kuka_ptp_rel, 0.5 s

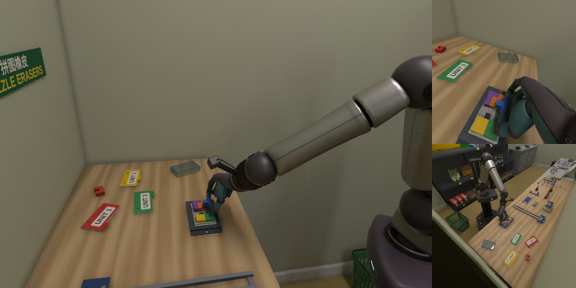R joints -34 26 -15 103 -55 34 130, 604 112 33, 37 19 -91, 53 -85 3, 21, tips 16 22 107, 17 70 108, 6 45 62, -10 43 56, -22 42 51. Torso joints 545. Base. Camera 361 713 512, 32 -85 -41, -93 -37 4

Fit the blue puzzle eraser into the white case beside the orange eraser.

PTP_REL {A1 -0.37, A2 1.41, A3 -0.52, A4 -0.03, A5 -0.76, A6 -0.99, A7 1.52}
GRIP(6.3)
